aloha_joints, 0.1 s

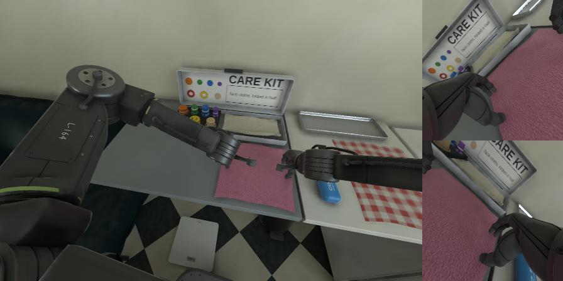R joints 103 43 -124 119 41 -58 94, 512 -140 32, 4 0 -100, 100 7 4, 44, tips 13 11 104, 20 67 105, 5 68 105, -9 34 56, -18 33 50. L joints 100 27 -118 117 45 -72 108, 497 61 33, 3 0 -100, -100 -7 -3, 44, tips 12 -11 105, 20 -68 105, 5 -68 105, -8 -34 56, -18 -33 50. Torso joints 688. Base. Head 16 46. Camera 131 22 509, 67 19 -72, 28 -96 0
[1.737, 0.479, -2.064, 2.040, 0.791, -1.255, 1.881, 0.55, 0.012, -0.011, 0.105, 0.020, -0.068, 0.105, 0.005, -0.068, 0.105, -0.008, -0.034, 0.056, -0.018, -0.033, 0.050, 1.802, 0.746, -2.167, 2.085, 0.715, -1.016, 1.636, 0.54, 0.013, 0.011, 0.104, 0.020, 0.067, 0.105, 0.005, 0.068, 0.105, -0.009, 0.034, 0.056, -0.018, 0.033, 0.050, 0.688, 0.000, 0.000, 0.000, 0.280, 0.802]

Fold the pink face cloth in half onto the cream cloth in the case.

[1.694, 0.470, -2.080, 2.022, 0.741, -1.247, 1.901, 0.55, 0.012, -0.011, 0.105, 0.020, -0.068, 0.105, 0.005, -0.068, 0.105, -0.008, -0.034, 0.056, -0.017, -0.033, 0.049, 1.750, 0.737, -2.171, 2.066, 0.658, -1.010, 1.664, 0.54, 0.013, 0.011, 0.104, 0.020, 0.067, 0.105, 0.005, 0.068, 0.105, -0.009, 0.034, 0.056, -0.018, 0.033, 0.049, 0.688, 0.000, 0.000, 0.000, 0.277, 0.801]
